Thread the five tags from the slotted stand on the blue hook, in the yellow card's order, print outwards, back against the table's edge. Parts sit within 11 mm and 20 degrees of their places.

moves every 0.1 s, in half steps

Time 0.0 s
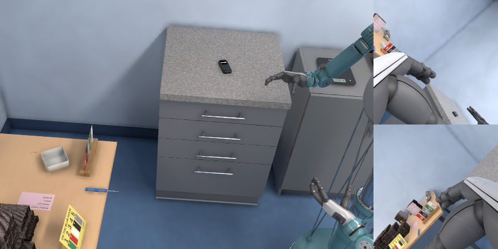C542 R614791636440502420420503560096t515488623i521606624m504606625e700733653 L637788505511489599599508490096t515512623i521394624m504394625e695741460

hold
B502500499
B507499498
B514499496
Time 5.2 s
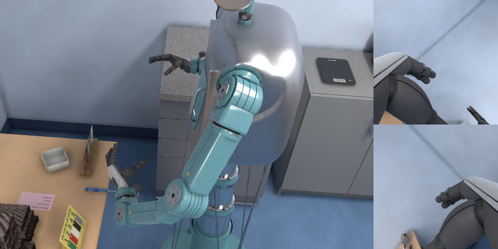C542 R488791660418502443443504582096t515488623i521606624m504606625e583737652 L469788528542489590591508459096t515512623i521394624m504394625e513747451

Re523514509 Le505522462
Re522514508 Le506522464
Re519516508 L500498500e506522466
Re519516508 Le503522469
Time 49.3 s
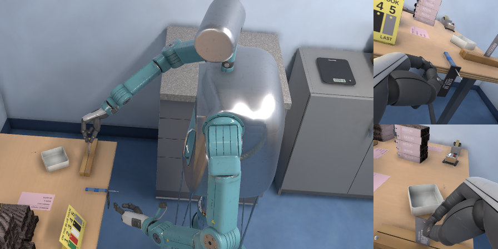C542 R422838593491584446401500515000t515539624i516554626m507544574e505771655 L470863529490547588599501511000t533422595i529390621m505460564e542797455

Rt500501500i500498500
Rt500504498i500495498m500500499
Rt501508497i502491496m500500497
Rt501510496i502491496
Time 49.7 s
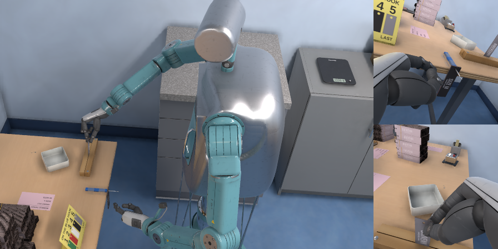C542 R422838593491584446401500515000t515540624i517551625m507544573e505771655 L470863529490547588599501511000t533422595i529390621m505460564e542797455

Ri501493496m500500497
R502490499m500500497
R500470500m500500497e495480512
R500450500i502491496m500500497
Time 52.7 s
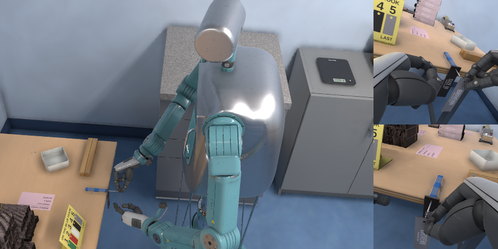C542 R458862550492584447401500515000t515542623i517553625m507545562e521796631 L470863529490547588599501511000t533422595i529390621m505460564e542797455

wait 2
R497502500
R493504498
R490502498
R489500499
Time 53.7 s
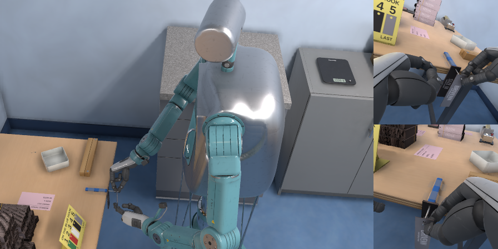C542 R454863551492584447401500515000t515542623i517553625m507545562e518796630 L470863529490547588599501511000t533422595i529390621m505460564e542797455

R487500500
R490500500
hold
hold
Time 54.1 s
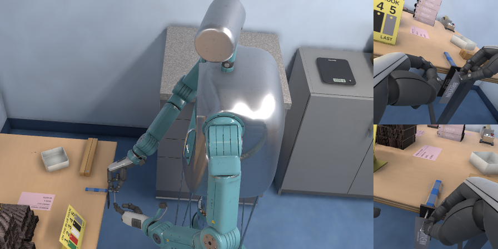C542 R451863551492584447401500515000t515542623i517553625m507545562e517795629 L470863529490547588599501511000t533422595i529390621m505460564e542797455

hold
Rt501504499i500495498 L503504510502498499500
Rt500501500i500499500 L505510522503496500500
Rt500499500i500501500 L506512529503494500500
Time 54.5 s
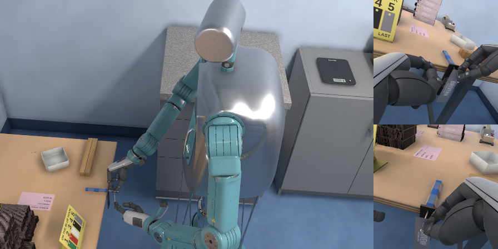C542 R451863551492584447401500515000t515541624i517554625m507545562e517795629 L471864532488546588599500513000t533422595i529390621m505460564e543798458

R502500499t500498500i500502500 L505512532503492500500
Rt500498500i500502500 L505512532504492499500
R503498500t500497500i500503500 L507514531506494501500
R501488507t501497500i500504500m500500501 L507514531504494502500
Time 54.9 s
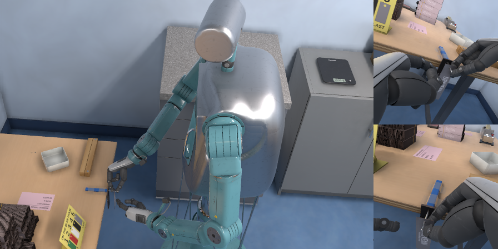C542 R452862550492584447401500515000t515539624i517556625m507545562e517796629 L472866538484543589598500517000t533422595i529390621m505460564e546801466

R498478517t500496500i499504500m500499505 L504512533503494500500
R497464528t500496500i499503500m500499504 L501510538503494500500
R502458537t500497501i499502500m500499507 L495506541
R513452547t500498501e506472560 L485502533
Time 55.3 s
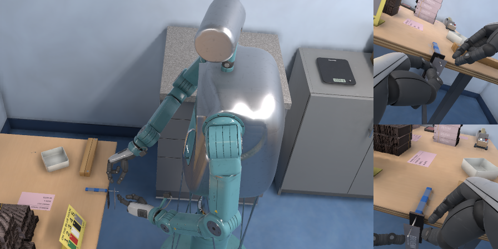C542 R452856556492584447401500515002t515534624i516560625m507544567e517793636 L472868546481541589598500521000t533422595i529390621m505460564e546803475

R522452555e512468568 L478498521
R525454555t500499500m499500502e515468565 L475498510
R522462549m499500502e517470556 L474498503
R516470536m500500502e513476541 L473498502
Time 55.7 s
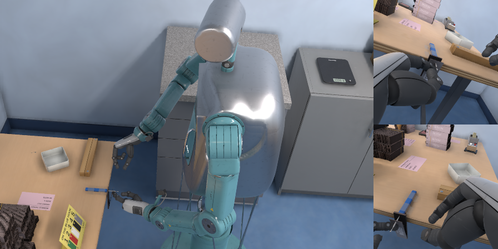C542 R456846567492584447401500515004t515533624i516560625m506543572e520786649 L467868549481541589598500521000t533422595i529390621m505460564e542804477

R512480524m500500502e510482528 L474498500
R506490513m500500502 L484502500
L494500499
hold
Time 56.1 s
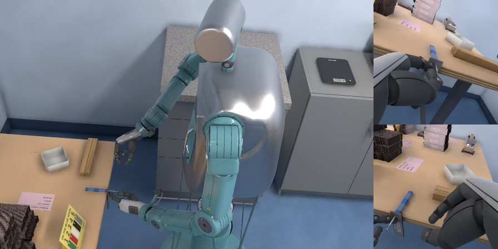C542 R458844570492584447401500515004t515533624i516560625m506543574e522784653 L463868549481541589598500521000t533422595i529390621m505460564e539804478

hold
hold
L515500493
L527500486
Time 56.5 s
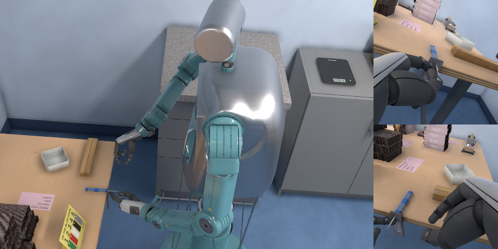C542 R458844570492584447401500515004t515533624i516560625m506543574e522784653 L465868548481541589598500521000t533422595i529390621m505460564e540804477

L527494467499504498500
L518486449496508498500
L511480431494512499500
L510480427494512499500
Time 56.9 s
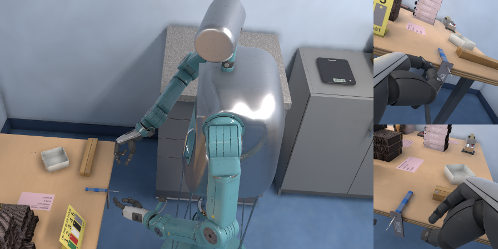C542 R458844570492584447401500515004t515533624i516560625m506543574e522784653 L469865536487544589599500515000t533422595i529390621m505460564e543801465

L509484441494510499500
L507488461
L502494480499504498500
L499498493500502500500
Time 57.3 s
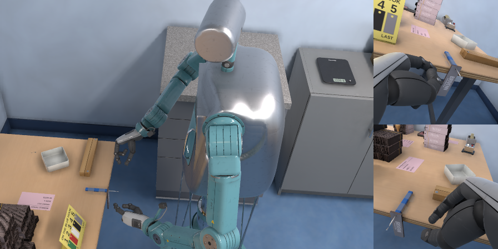C542 R458844570492584447401500515004t515533624i516560625m506543574e522784653 L470863529490546588599499511000t533422595i529390621m505460564e542797455

hold
hold
hold
hold
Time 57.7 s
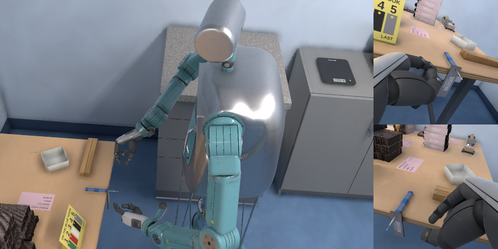C542 R458844570492584447401500515004t515533624i516560625m506543574e522784653 L470863529490546588599500511000t533422595i529390621m505460564e542797455

hold
hold
hold
hold
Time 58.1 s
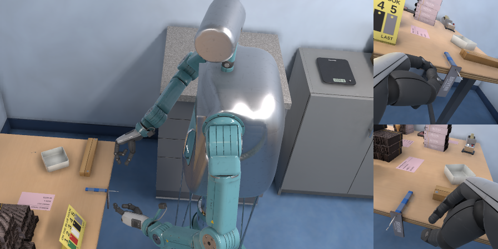C542 R458844570492584447401500515004t515533624i516560625m506543574e522784653 L470863529490546588599500511000t533422595i529390621m505460564e542797455

done
